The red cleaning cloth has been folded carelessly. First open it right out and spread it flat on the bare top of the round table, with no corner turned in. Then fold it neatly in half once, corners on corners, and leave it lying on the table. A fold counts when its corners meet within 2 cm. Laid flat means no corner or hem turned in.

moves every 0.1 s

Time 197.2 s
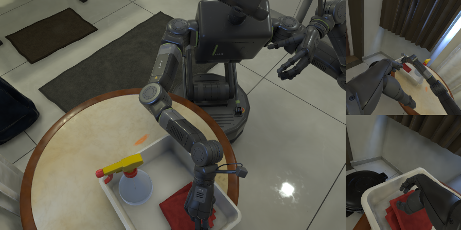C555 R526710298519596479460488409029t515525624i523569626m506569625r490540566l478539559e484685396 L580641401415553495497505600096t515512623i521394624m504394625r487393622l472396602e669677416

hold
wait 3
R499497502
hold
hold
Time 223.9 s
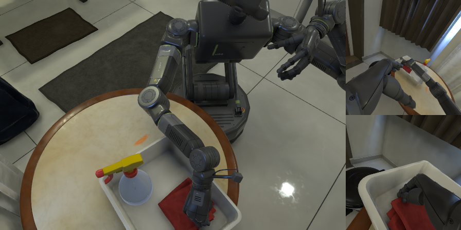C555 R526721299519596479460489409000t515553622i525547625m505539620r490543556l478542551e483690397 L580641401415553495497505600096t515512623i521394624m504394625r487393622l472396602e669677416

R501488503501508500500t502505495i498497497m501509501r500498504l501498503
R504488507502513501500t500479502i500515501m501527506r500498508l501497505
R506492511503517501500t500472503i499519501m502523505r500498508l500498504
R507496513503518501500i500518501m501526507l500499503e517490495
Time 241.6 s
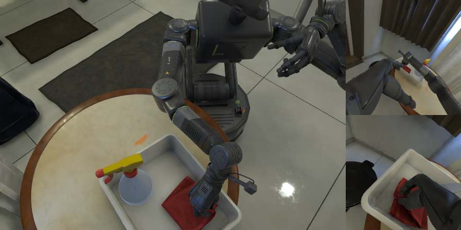C555 R527713305516598492426507433000t514537625i523550624m506552623r490543556l478542551e495675393 L580641401415553495497505600096t515512623i523394624m506394625r489459583l478458589e669677416

Lr501504473l502513464
Ll500500483
hold
R499491502499500499500 Lt500495501i500509501m500506500r500500499l501499497
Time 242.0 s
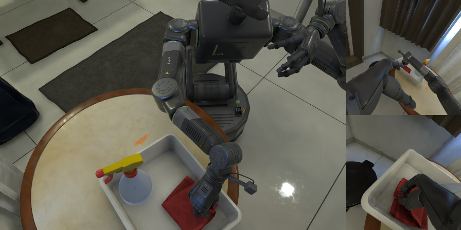C555 R527713305517598492426507433000t514537625i523550624m506552623r490543556l478542551e495675393 L580641401415553495497505600096t515512623i524395624m506394625r490460567l478462561e669677416

R497478504498499498500 Lt500489501i500514501m500511500r500500499
R495462507497498498500e490490502 Lt500488501i500514500m500512500
R494452509496497497500 Lt500487500i500511500m500512500l500500499
R494446510496497497500 Lt500488500i500512500m500512500
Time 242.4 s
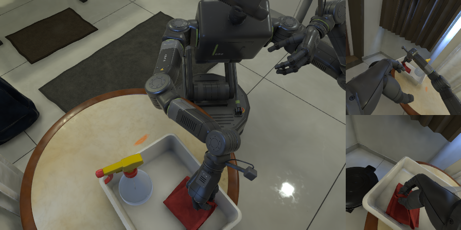C555 R526697308520597488429506430000t514537625i523550624m506552623r490543556l478542551e490671394 L580641401415553495497505600071t515497624i524413625m506409625r490460566l479461560e669677416

R494445510496496497500 Lt500487500i500512500m500512500
R493444512496496497500 Lt500488500i500505500m500512500
R492447515495496496500 Lt500496500i500504500m500505500
R490448518495496496500 Lt500497500m500504500
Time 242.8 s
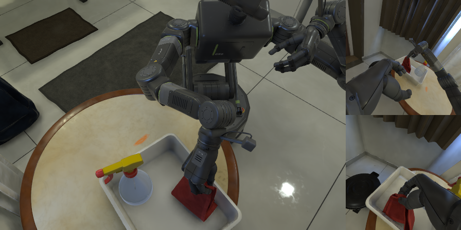C555 R524678312525595484432505427000t514537625i523550624m506552623r490543556l478542551e484662397 L580641401415553495497505600049t515485624i524421625m506421625r490460566l479461560e669677416

R488448521495496496500
R487449524495496496500 Lt500488498i500506499m500507498r500500498l500500498
R486452526494496496500 Lt500499500i500501500m500501500r500501500l501500500
R486454529494496496500 Lt500501500i500499500r500500501l500500501
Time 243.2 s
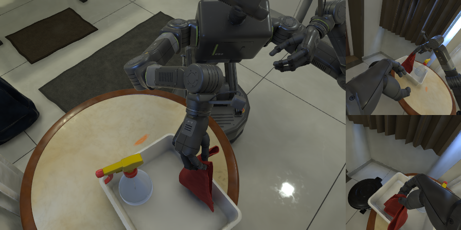C555 R518655322532592477437502422000t514537625i523551624m506552623r490543556l478542551e475655401 L580641401415553495497505600040t515480624i524425625m506425625r490460565l479461559e669677416

R485454531494495495500e480492512 Lr500500501l500500501
R484455532494495495500
R483456532494495495500
R482458532495495496500
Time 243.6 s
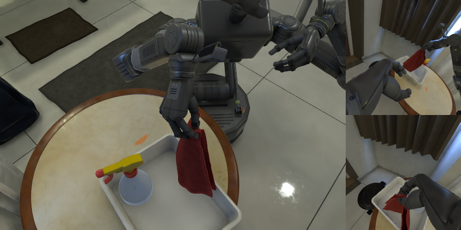C555 R511636335540587471443499418000t514537625i523551624m506552623r490543556l478542551e466651407 L580641401415553495497505600045t515483624i524423625m506423625r490460566l479461560e669677416

R480459533494495496500
R477462535494495495500 L493502497500501500500
R474466537493495495500 L481507490500503499500
R470470538493495495500 L467513483501504499500
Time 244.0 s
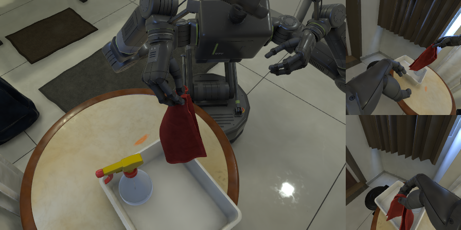C555 R503623347547582467448496415000t514537625i523551624m506552623r490543556l478542551e457648414 L576642399415553497499505600045t515483624i524423625m506423625r490460566l479461560e667678415

R466476538494495495500 L459517478501505499500
R463483538494495495500 L455518476501506499500
R461489539493495495500 L454519475501506499500
R459494539493494495500 L454519475501506499500
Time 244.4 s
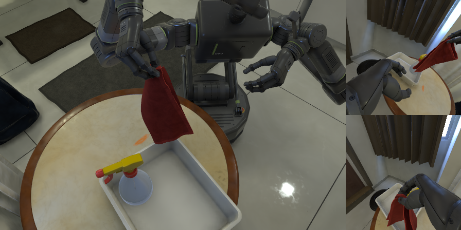C555 R486615364556574462454490412000t514537625i523551624m506552623r490543556l478542551e445652425 L556651388417555506509503600045t515483624i524423625m506423625r490460566l479461560e655682407

R458499537494495495500 L455519475501506499500
R458502536494495496500 L456518475501506499500e465512486
R459503536494495496500 L456518475501506499500e464511488
R461503534495495496500 L458518476501506499500
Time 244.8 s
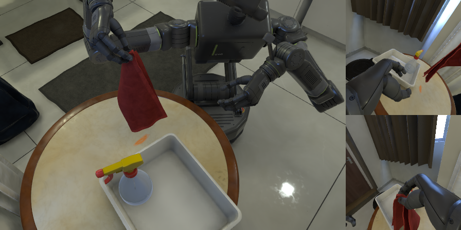C555 R469616378563567461460485410000t515537625i523551624m506552623r490543556l478542551e433661439 L537660377419557515518500598045t515483624i524423625m506423625r490460566l479461560e640687401

R466500530495496496500 L463514479500505499500
R477500522 L475510486500503499500e483498496
R490500510499499499500 L489504493e494496498
hold
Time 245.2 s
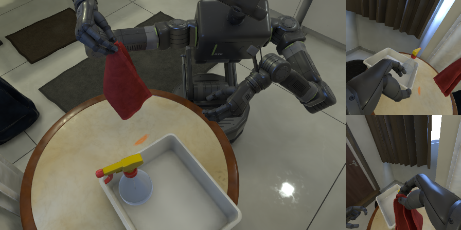C555 R460617385567563460462483409000t515537625i523551624m506552623r490543556l478542551e428665449 L528664372420558518522500597045t515483624i524423625m506423625r490460566l479461560e633686400

R502499500
hold
hold
hold
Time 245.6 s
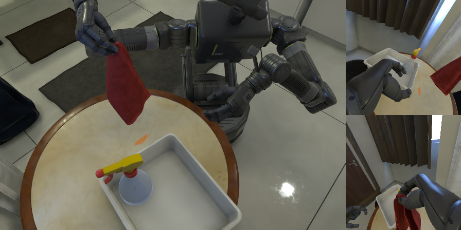C555 R460617385567563460462483409000t515537625i523551624m506552623r490543556l478542551e428666449 L528664372420558518522500598045t515483624i524423625m506423625r490460566l479461560e633686400

L501498502
R502498501 L502497502
hold
hold
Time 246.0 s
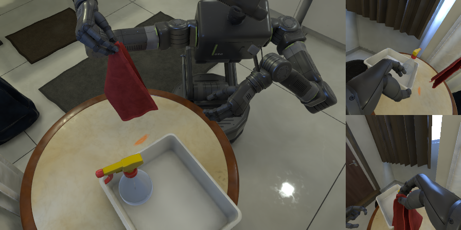C555 R461617385567563460462483409000t515537625i523551624m506552623r490543556l478542551e428665449 L529663372420558518522500598045t515483624i524423625m506423625r490460566l479461560e633686400

hold
hold
hold
hold
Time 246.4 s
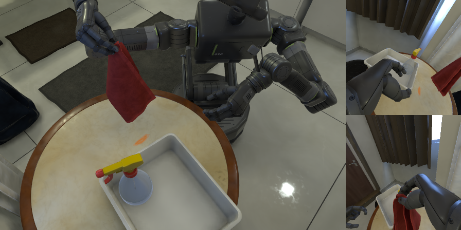C555 R461617385567563460462483409000t515537625i523551624m506552623r490543556l478542551e428665449 L529663372420558518522500598045t515483624i524423625m506423625r490460566l479461560e633686399

hold
hold
hold
hold
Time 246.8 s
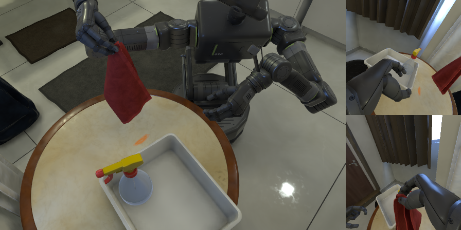C555 R461617385567563460462483409000t515537625i523551624m506552623r490543556l478542551e428665449 L529663372420558518522500598045t515483624i524423625m506423625r490460566l479461560e633686400

hold
hold
hold
hold
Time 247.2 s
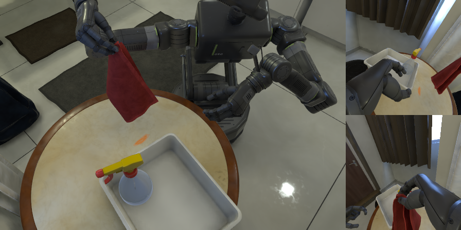C555 R461617385567563460462483409000t515537625i523551624m506552623r490543556l478542551e428665449 L529663372420558518522500598045t515483624i524423625m506423625r490460566l479461560e633686400

hold
hold
hold
hold
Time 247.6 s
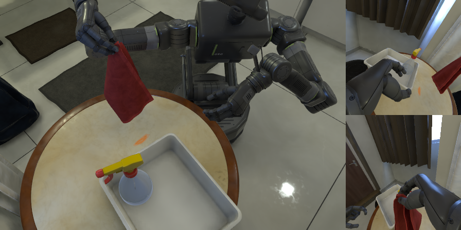C555 R461617385567563460462483409000t515537625i523551624m506552623r490543556l478542551e428665449 L529663372420558518522500598045t515483624i524423625m506423625r490460566l479461560e633686400

hold
hold
hold
hold
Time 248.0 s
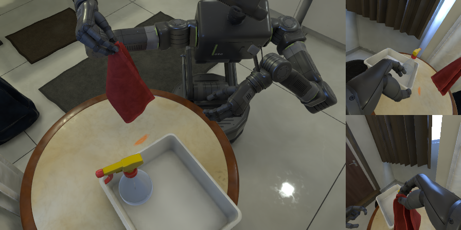C555 R461617385567563460462483409000t515537625i523551624m506552623r490543556l478542551e428665449 L529663372420558518522500598045t515483624i524423625m506423625r490460566l479461560e633686400

hold
hold
hold
hold
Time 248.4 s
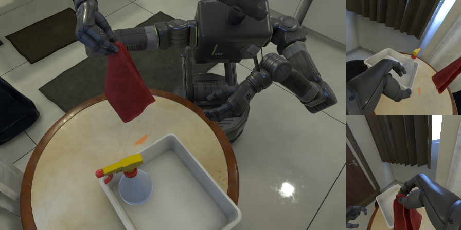C555 R461617385567563460462483409000t515537625i523551624m506552623r490543556l478542551e428665449 L529663372420558518522500598045t515483624i524423625m506423625r490460566l479461560e633686400

hold
hold
hold
hold
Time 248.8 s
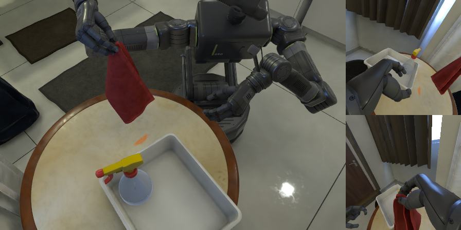C555 R461617385567563460462483409000t515537625i523551624m506552623r490543556l478542551e428665449 L529663372420558518522500598045t515483624i524423625m506423625r490460566l479461560e633686400

hold
hold
hold
hold
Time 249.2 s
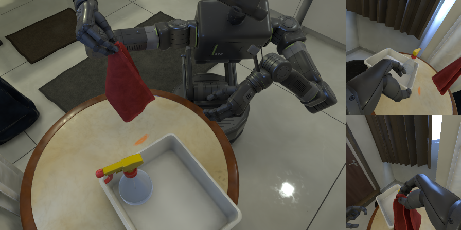C555 R461617385567563460462483409000t515537625i523551624m506552623r490543556l478542551e428665449 L529663372420558518522500598045t515483624i524423625m506423625r490460566l479461560e633686400

hold
hold
hold
hold
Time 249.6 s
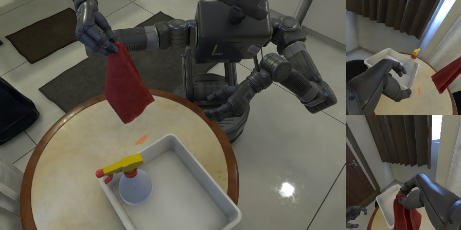C555 R461617385567563460462483409000t515537625i523551624m506552623r490543556l478542551e428665449 L529663372420558518522500598045t515483624i524423625m506423625r490460566l479461560e633686400

hold
hold
hold
hold
hold
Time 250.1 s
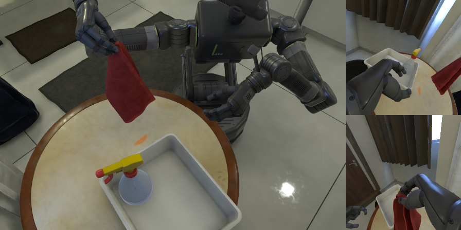C555 R461617385567563460462483409000t515537625i523551624m506552623r490543556l478542551e428665449 L529663372420558518522500598045t515483624i524423625m506423625r490460566l479461560e633686400

hold
hold
hold
hold
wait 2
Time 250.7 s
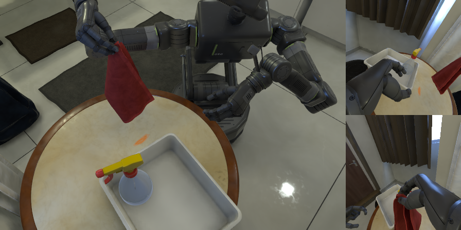C555 R461617385567563460462483409000t515537625i523551624m506552623r490543556l478542551e428665449 L529663372420558518522500598045t515483624i524423625m506423625r490460566l479461560e633686400

hold
hold
R502498502499504500500 L492501501t500498500i500501500m500501500
R502498502499509500500 L483505501500501500500t500495500i500505500m500505500
R502499503500514500500 L475508501t500495500
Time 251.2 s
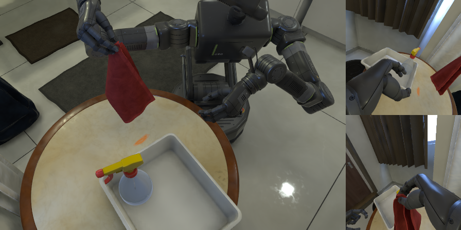C555 R461617385563563454454482413000t515537625i523551624m506552623r490543556l478542551e428666450 L524665372420558519523500597039t515480624i524426625m506426625r490460566l479461560e630686399

R502499503500515500500 L473509501500501500500t500496500i500505500m501505500
R503498503500516500500 L472510501500501501500t500496500i500501500m500502500
R503498503500516500500 L472510501500501501500t501487497i499506499m500506498r500499498l500500498
R503498502500516501500 L471510500500501500500t500499500i500501500m500501500r500499500l501500500
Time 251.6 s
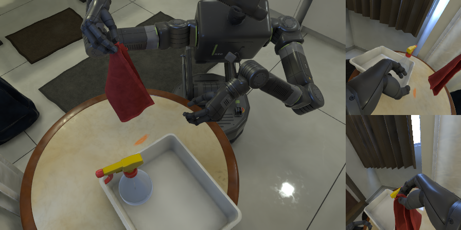C555 R461617385551563441436483425000t514537625i523551624m506552623r490543556l478542551e428664449 L512669372421557520524500597025t516471623i523431625m506432624r490459565l478461559e622687398

R503498502500516501500 L471509500500501500500t500493499i500505499m500505499r500500499l501500499
R503498502500516500500 L471509501499501500500t499506502i501498501m500498501r500500501l500500501
R503499502500516500500e503491495 L472510501499501500500e483492500
R503498502500514500500e502490499 L475509501500501500500r500500501e488485499
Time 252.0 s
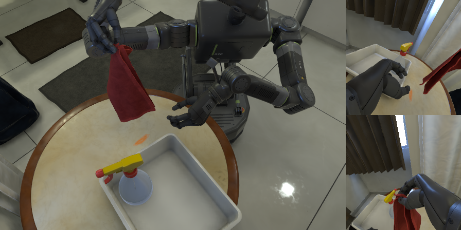C555 R461617385536563431420483442000t514537625i523551624m506552623r490543556l478542551e430661446 L499674372421558521526500596030t515475625i524430626m506431625r490459566l478461559e613686398

R503498502500511500500 L480506501500501501500t500502500i500499500e492484499
R502499502500507500500 L489503501m500499500
R502499501e500498502
hold
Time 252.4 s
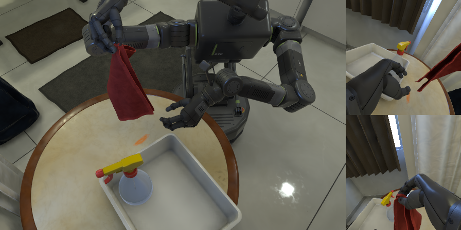C555 R461617385530563428416483449000t514537625i523551624m506552623r490543556l478542551e430658446 L495676372421557522527500596032t515476624i524430626m506430625r490460566l478461560e611682398

L501498501
hold
hold
hold
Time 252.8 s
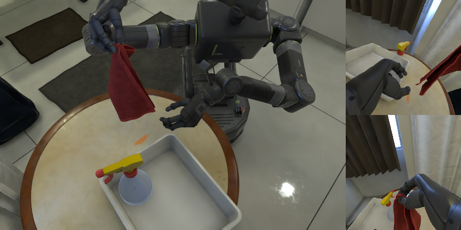C555 R461617385530563429416483449000t514537625i523551624m506552623r490543556l478542551e430658447 L495675372421557522527500596032t515477624i524430625m506430625r490460566l478461560e611682398

hold
hold
hold
hold
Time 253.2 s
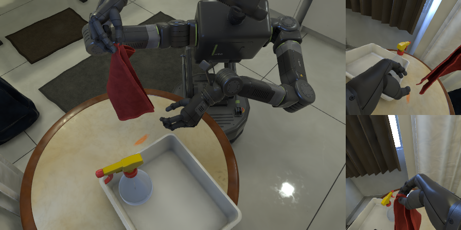C555 R461617385530563429416483449000t514537625i523551624m506552623r490543556l478542551e430658447 L495676372421557522527500596032t515477624i524430625m506430625r490460566l478461560e611682398

hold
hold
hold
hold
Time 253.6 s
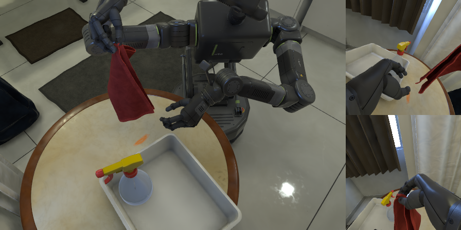C555 R461617385530563429416483449000t514537625i523551624m506552623r490543556l478542551e430658447 L495676372421557522527500596032t515477624i524430625m506430625r490460566l478461560e611682398

hold
hold
hold
hold
hold
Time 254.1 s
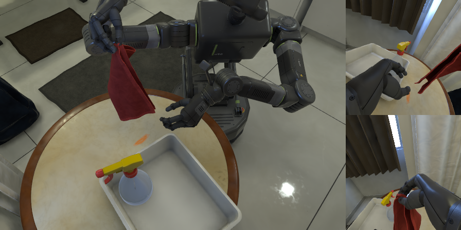C555 R461617385530563429416483449000t514537625i523551624m506552623r490543556l478542551e430658447 L495676372421557522527500596032t515477624i524430625m506430625r490460566l478461560e611682398

hold
hold
hold
hold
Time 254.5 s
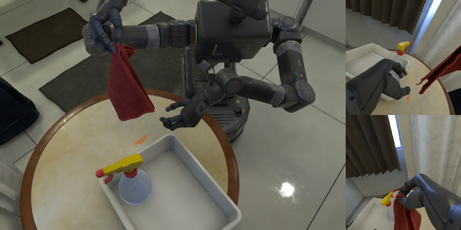C555 R461617385530563429416483449000t514537625i523551624m506552623r490543556l478542551e430658447 L495676372421557522527500596032t515477624i524430625m506430625r490460566l478461560e611682398

hold
hold
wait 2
L491499505e494491500
L482500508e488483500
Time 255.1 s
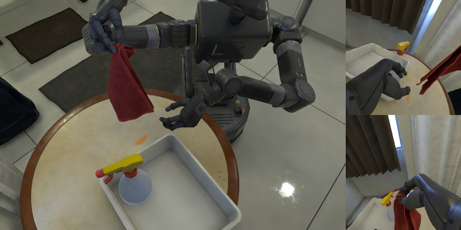C555 R461617385530563429416483449000t514537625i523551624m506552623r490543556l478542551e430658447 L494676372421557522527500596032t515477624i524430625m506430625r490460566l478461560e610681398

L475501511e483480501
L475501510e482481502
L476501510500500500500e481481503
L479500509e482483504
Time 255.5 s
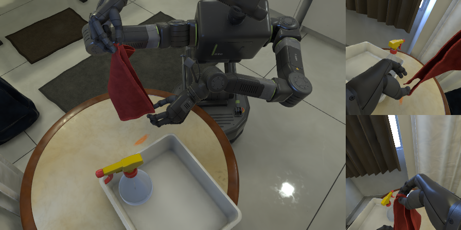C555 R461617385530563429416483449000t514537625i523551624m506552623r490543556l478542551e430658447 L483676376421557522527500596032t515477624i524430625m506430625r490460566l478461560e604673398

L488500506e488490503
L496499503
L501499500
hold
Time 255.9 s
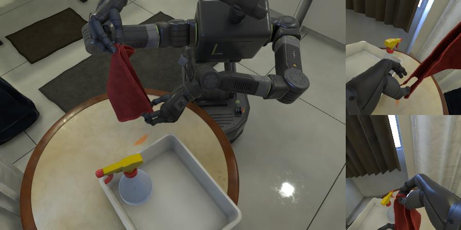C555 R461617385530563429416483449000t514537625i523551624m506552623r490543556l478542551e430658447 L480677377421557522527500596032t515477624i524430625m506430625r490460566l478461560e601670399

hold
hold
hold
hold
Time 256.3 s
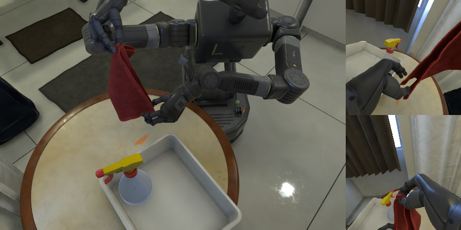C555 R461617385530563429416483449000t514537625i523551624m506552623r490543556l478542551e430658447 L480677377421557522527500596032t515477624i524430625m506430625r490460566l478461560e601670399

hold
hold
hold
hold
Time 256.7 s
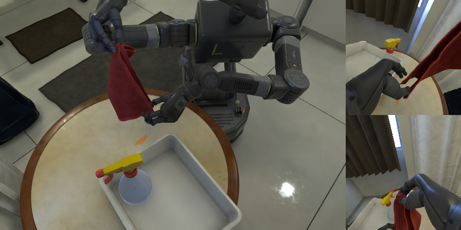C555 R461617385530563429416483449000t514537625i523551624m506552623r490543556l478542551e430658447 L480677377421557522527500596032t515477624i524430625m506430625r490460566l478461560e601670399

hold
hold
hold
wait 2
Lt500497500i500503500m500503500
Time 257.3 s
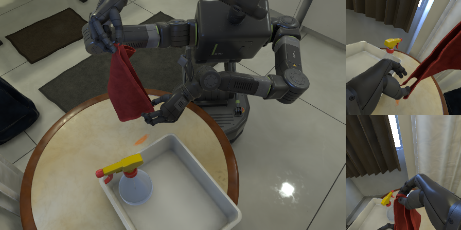C555 R461617385530563429416483449000t514537625i523551624m506552623r490543556l478542551e430658447 L480677377421557522527500596032t515476624i524430625m506430625r490460566l478461560e601670399

Lt500495500i500505500m500505500
Lt500495500i500505500m500505500
Lt500495500i500506500m500505500
Lt500496500i500506500m500505500
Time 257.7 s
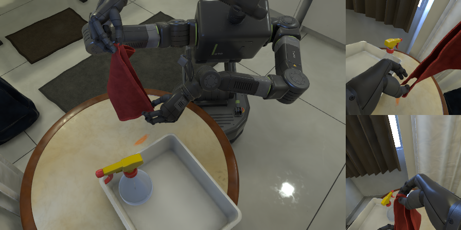C555 R461617385530563429416483449000t514537625i523551624m506552623r490543556l478542551e430658447 L480677377421557522527500596019t515470624i524437626m506436625r490460566l478461560e601670399

Lt500496500i500506500m500505500
Lt500496500i500506500m500505500
Lt500496500i500506500m500505500
Lt500495500i500506500m500505500
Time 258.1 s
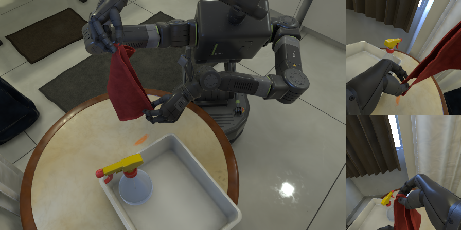C555 R461617385530563429416483449000t514537625i523551624m506552623r490543556l478542551e430658447 L480677377421557522527500596007t515466624i524444626m506442625r490460566l478461560e601670399

Lt500495500i500506500m500505500
Lt500495500i500506499m500505500
Lt500495500i499507499m500505500
Lt500495500m500505500
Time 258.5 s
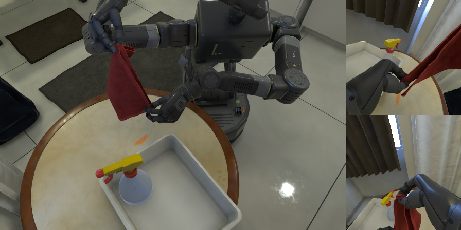C555 R461617385530563429416483449000t514537625i523551624m506552623r490543556l478542551e430658447 L480677377421557522527500596000t515462625i524449626m506448626r490460566l478461560e601670399

Lt500493500m500506500
Lt500494499i499502499m500502499
Lt501488496i498505498m500505497r500500499l501500499
Lt501482494i498508497m499508495r500500497l501500497
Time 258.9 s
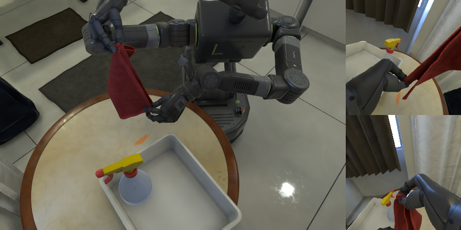C555 R461617385530563429416483449000t514537625i523551624m506552623r490543556l478542551e430658447 L480677377421557522527500596000t515463626i524451625m507449626r490460566l479461559e601670399

Lt502479492i497509496m499509495
Lr500500497l501500497
Lr500500497l501500498
Ll500500498
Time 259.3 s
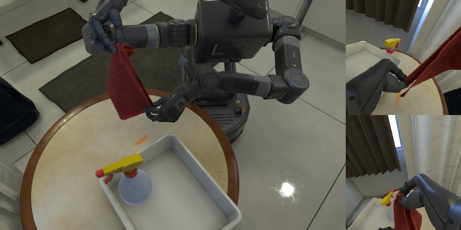C555 R461617385530563429416483449000t514537625i523551624m506552623r490543556l478542551e430658447 L480677377421557522527500596000t514463626i523452625m507450626r490460561l479461555e601670399

Lr500500497l500500498
Ll500500498
Lr500499497l500499498
Ll500499498
Lr500499498
Lr499499498l500499499
Ll500499499
Lr499499499
Lr500499499l500499499
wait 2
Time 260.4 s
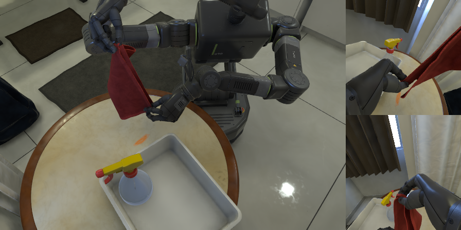C555 R461617385530563429416483449000t514537625i523551624m506552623r490543556l478542551e430658447 L480677377421557522527500596000t514463626i523452625m507450626r490457556l478458551e601670399

Lr500499500
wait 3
R494501499499498499500 L508488504499500500500e506483499
R486504497498496498500 L515475507498499499500e515464501
R479507495497494497500 L521463510e521448505
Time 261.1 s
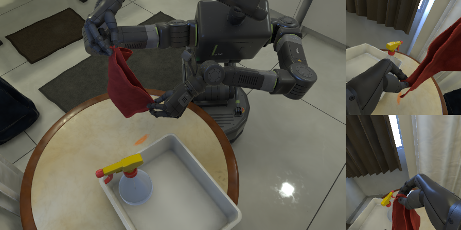C555 R457618384534561429417484446000t514537625i523551624m506552623r490543556l478542551e429661450 L483671378421558520526501597000t514463626i523452625m507450626r490457556l478458551e604663399

R476508495497492497500 L523457513498499498500e522441511
R474512493497492496500 L524454513497499498500e522437517
R474513493496492496500 L522451512497499498500e517446520
R476514493496492496500 L518448512497499498500e512459519
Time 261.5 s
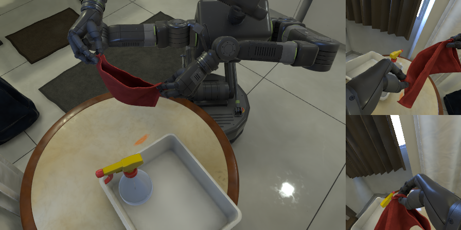C555 R447624381546556431423485437000t514537625i523551624m506552623r490543556l478542551e425668463 L492652383422561517524504597000t514463626i523452625m507450626r490457556l478458551e613639405

R478516493496492496500 L513448513497499498500
R480518492496492495500 L508448513497498498500
R481518493496492495500 L504449512497498499500
R485515495496493496500 L502456511498499499500e491479515
